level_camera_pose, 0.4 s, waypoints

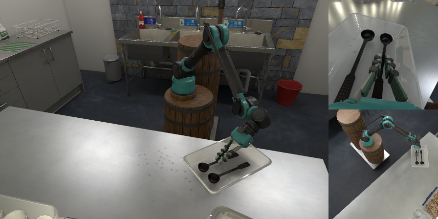R 228 740 716, -73 56 -39, -48 -1 88, 9. Camera 770, -2 55 84, 100 3 0
R557685429427556461452499588009

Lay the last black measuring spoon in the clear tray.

R557685429428557461452500588036
